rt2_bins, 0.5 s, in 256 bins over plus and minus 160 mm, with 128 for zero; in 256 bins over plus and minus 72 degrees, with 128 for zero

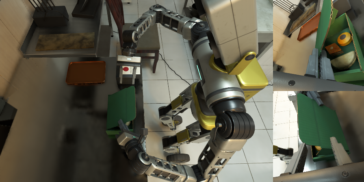R 407 -58 188, 10 76 -65, 99 -1 14, 49. L 437 130 126, 36 -87 -33, -61 5 -79, 4. Base. Camera 390 385 846, -3 -51 -86, -100 4 2

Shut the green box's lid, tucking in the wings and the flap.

0 131 202 138 114 123 127 142 128 128 128 128 128 128 244 128 128 128
